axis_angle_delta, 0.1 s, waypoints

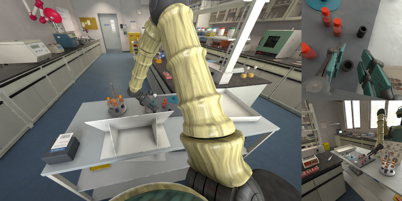R 606 -464 82, -29 -63 -72, -91 41 0, 38. Base. Head -37 36. Camera 120 -53 607, 65 -49 -59, -60 -80 0

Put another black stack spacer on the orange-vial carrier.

position: 0.0 0.0 -2.2
base: 0.1 0.0 0.0
head: 0.8 0.1
